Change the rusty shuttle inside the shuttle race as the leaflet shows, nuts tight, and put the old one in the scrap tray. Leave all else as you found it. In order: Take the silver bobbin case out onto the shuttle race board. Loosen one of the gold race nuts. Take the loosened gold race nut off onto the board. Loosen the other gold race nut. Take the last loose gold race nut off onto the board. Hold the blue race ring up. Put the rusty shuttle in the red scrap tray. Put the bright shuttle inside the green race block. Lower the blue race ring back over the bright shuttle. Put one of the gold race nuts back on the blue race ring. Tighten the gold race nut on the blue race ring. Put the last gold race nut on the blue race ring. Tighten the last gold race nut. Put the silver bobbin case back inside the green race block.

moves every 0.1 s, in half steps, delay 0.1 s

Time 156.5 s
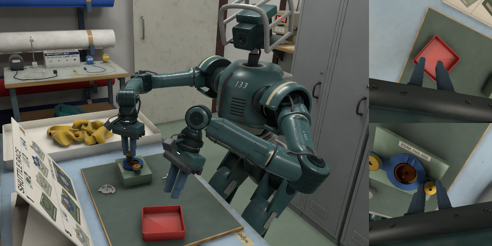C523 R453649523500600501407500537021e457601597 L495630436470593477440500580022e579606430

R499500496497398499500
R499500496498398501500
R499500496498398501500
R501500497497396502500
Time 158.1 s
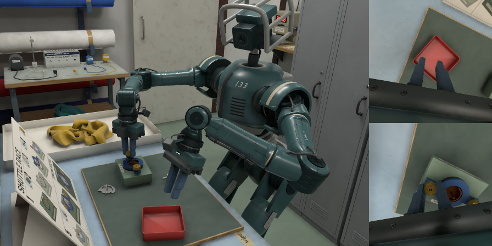C523 R453649523500600501590500456021e457598597 L495630436470593477440500580022e579607430

R501500497497536499509
R500502500500586500500
R500500500502606499500
R500500500501608497500
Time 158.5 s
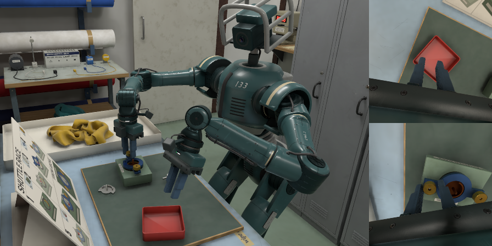C523 R453649522500600500568500426030e457598597 L495630436470593477440500580022e579607430

R500500500500610500500
R498500501500610500500
R500500500501610497500
R500500500501610497500
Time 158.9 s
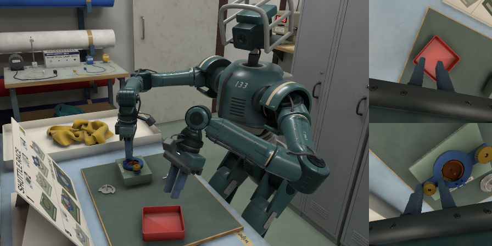C523 R453649522500600500491500400030e457599597 L495630436470593477440500580022e579606430

R500500500502610499500
R500500500502610499500
R500500500500610500500
R500500500500610500500
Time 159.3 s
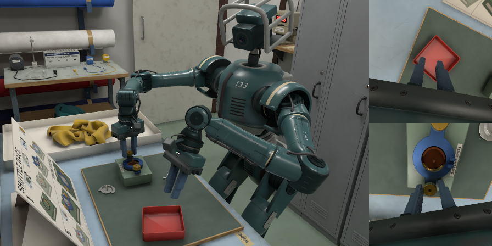C523 R453649522500600500420500440030e457600597 L495630436470593477440500580022e579606430

R500500500501610497500e499496503
R500500500501608497500
R498500501502608499500
R500500500502610499500
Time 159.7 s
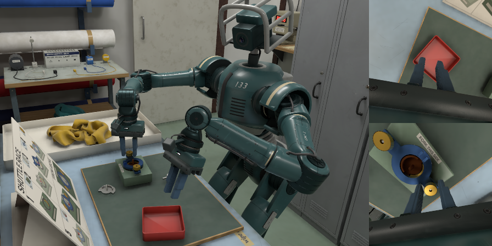C523 R453649522500600500402500519030e457600597 L495630436470593477440500580022e579607430

R500500500500610500500
R500500500500610500500
R500500500501610497500
R500500500501610497500
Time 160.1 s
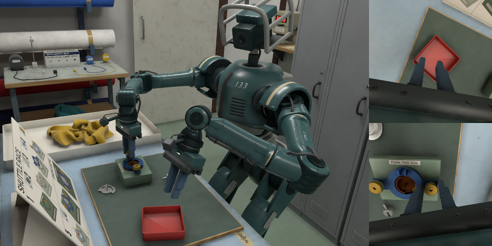C523 R453649522500600500449500586030e457601597 L495630436470593477440500580022e579607430

R500500500502610499500
R500500500502610499500
R500500500502610499500
R500500500502610499500
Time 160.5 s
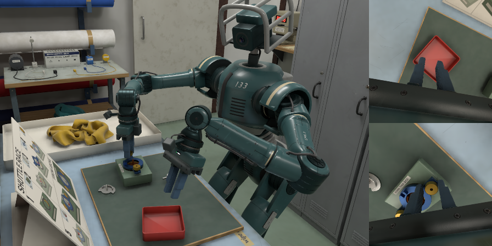C523 R453649522500600500530500596030e457602597 L495630436470593477440500580022e579607430

R500500500499610498500
R500500500499602498500
R500500500502568499500
R500500500502532499483
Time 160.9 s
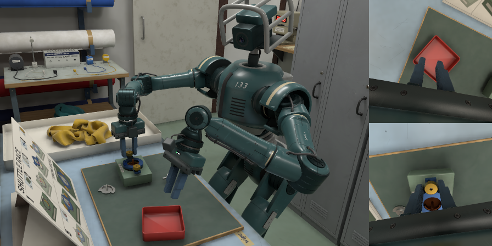C523 R453649522500600500588500548030e457604597 L495630436470593477440500580022e579607430

hold
R500500500500502500500
hold
hold
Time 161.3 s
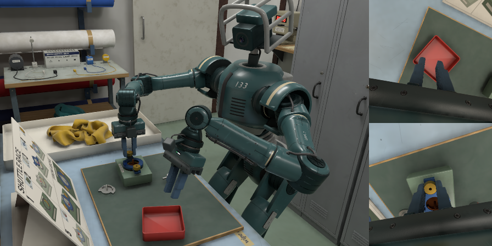C523 R453649522500600500592500540022e457604597 L495630436470593477440500580022e579607430

R497500499498454501500
R497500499498408501500
R497500499499390503500
R497500499498388504500
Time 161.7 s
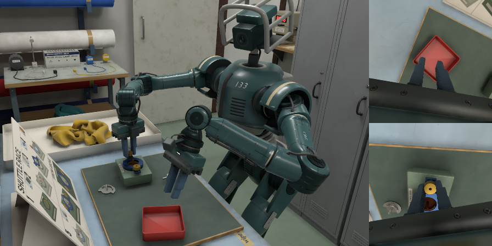C523 R453649522501600501566499575021e457603597 L495630436470593477440500580022e579607430

R497500499497388502500
R496500498497388502500
R496500498497388502500
R498500497497388502500
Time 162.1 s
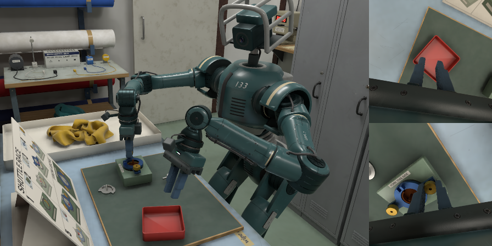C523 R453649523501600501488499599022e457602597 L495630436470593477440500580022e579607430

R498500497497390502500
R498500497497388502500
R498500497497388502500
R498500497496388501500
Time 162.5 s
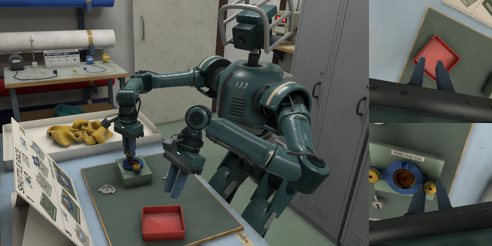C523 R453649523500600501418499558022e457601597 L495630436470593477440500580022e579607430

R498500494496388501500
R499500496497388502500
R499500496497388502500
R501500494498388501500
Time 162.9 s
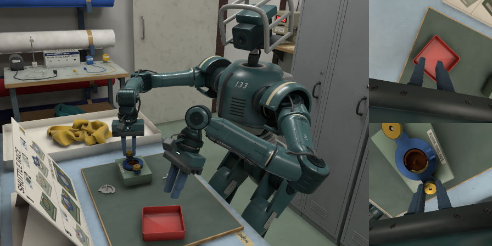C523 R453649523500600501402500479022e457600597 L495630436470593477440500580022e579607430

R501500494498388501500
R501500494496388501500
R501502494496388501500
R502502496497388502500
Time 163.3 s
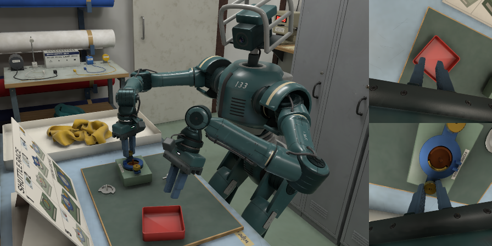C523 R453649523500600501450501413022e457599597 L495630436470593477440500580022e579607430

R502500496498388501500
R502500496498386501500
R502502496498388501500
R503502498498388501500
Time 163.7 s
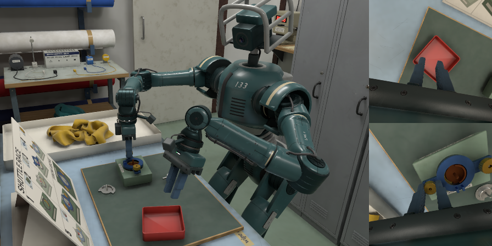C523 R453649523500600501531501405021e457599597 L495630436470593477440500580022e579607430

R503502498498386501500
R502502499498394501500
R502502499497428499500
R502502499497474499510
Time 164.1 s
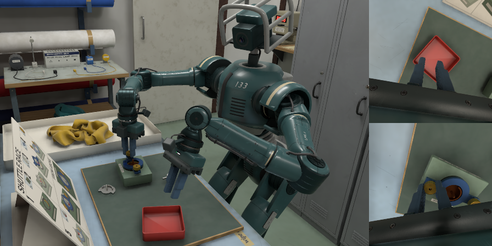C523 R453649522500600501589500455021e457598597 L495630436470593477440500580022e579607430

R502502499499534498509
R500500500500586500500
R500498500502606499500
R500498500501608497500
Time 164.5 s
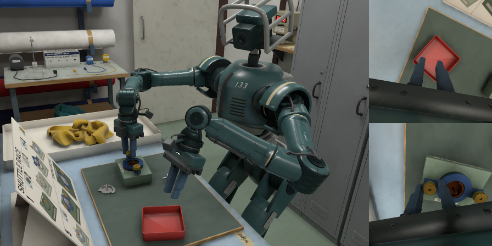C523 R453649522500600500568500426031e457598597 L495630436470593477440500580022e579607430

R500500500499610498500
R500500500500612500500
R500500500502610499500
R500500500501608497500
